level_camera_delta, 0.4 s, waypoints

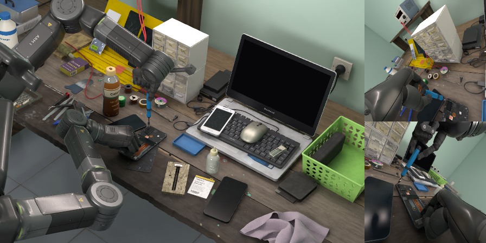R -66 1247 1377, 40 91 13, 90 -42 12, 0, tips 21 44 80, 17 49 125, 6 43 74, -10 40 66, -22 38 60. L -23 1125 1503, -8 99 8, 22 9 -97, 3, tips 16 -33 124, 16 -58 125, 7 -45 62, -10 -43 56, -22 -42 51. Camera 1264, 4 63 77, 100 -7 0

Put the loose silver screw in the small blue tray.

R500500500t500500500i500500500m500500500r500500500l500500501 L502500500500500500497t502487496i502513495m500501501r500500500l500500500
